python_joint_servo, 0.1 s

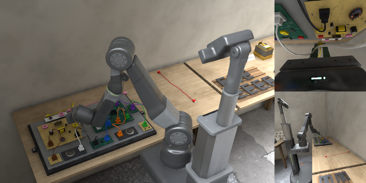R joints -54 42 112 -97 39 -39, 468 338 112, 75 -4 -66, 1 100 -5, 15. Torso joints 444. Base. Camera -741 671 1206, 69 -39 -61, -48 -88 2
arm.servo_j([-0.942, 0.731, 1.958, -1.698, 0.685, -0.679])
arm.gripper.move(0.015)
torso.move(0.444)
base.move(0.000, 0.000, 0.000)

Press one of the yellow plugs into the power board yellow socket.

arm.servo_j([-0.930, 0.764, 1.961, -1.756, 0.682, -0.617])
arm.gripper.move(0.000)
